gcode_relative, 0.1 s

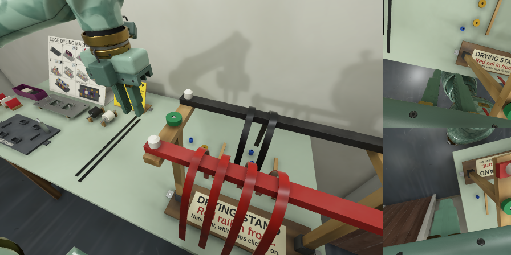R 324 -300 1161, 1 -1 -100, 1 100 -1, 0. L 385 259 1117, 1 -6 -100, 1 -100 6, 22. Base. Head 22 43. Camera 158 31 1339, 67 27 -69, 37 -93 0

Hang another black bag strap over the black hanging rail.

T2 G91 G1 X6.5 Y15.8 Z-15.4 A-0.2 B0.1 C0.0 S21.7
